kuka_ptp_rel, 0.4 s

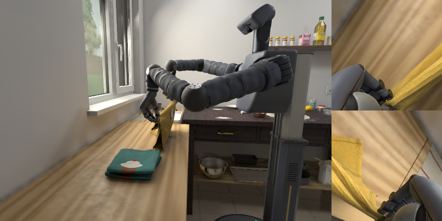R joints 107 45 -104 102 86 -99 55, 487 -256 1067, -53 -27 -81, 85 -19 -49, 0, tips 14 36 125, 21 52 126, 1 51 127, -13 47 122, -28 49 110. L joints 71 27 -62 90 65 -103 40, 538 116 1011, -46 14 -87, -85 19 48, 0, tips 16 -38 125, 22 -53 126, 5 -51 127, -13 -47 122, -28 -49 109. Torso joints 730. Base. Camera 378 980 1206, 13 -98 -17, -99 -13 0

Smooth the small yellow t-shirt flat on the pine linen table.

R: PTP_REL {A1 2.78, A2 2.27, A3 1.47, A4 2.85, A5 2.41, A6 -1.44, A7 -0.42}
R: GRIP(0.0)
L: PTP_REL {A1 7.46, A2 3.07, A3 -6.09, A4 5.41, A5 7.22, A6 0.01, A7 6.81}
